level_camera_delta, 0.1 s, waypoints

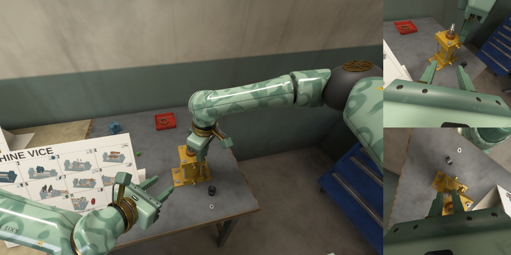R 36 457 341, 0 100 -1, -56 -1 -83, 21. L -86 448 228, 47 49 74, 84 0 -54, 48. Base. Head -13 44. Camera 621, 0 69 72, 100 0 0

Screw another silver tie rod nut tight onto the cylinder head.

R500500500500394501500 L500500501 B500500500 E499500
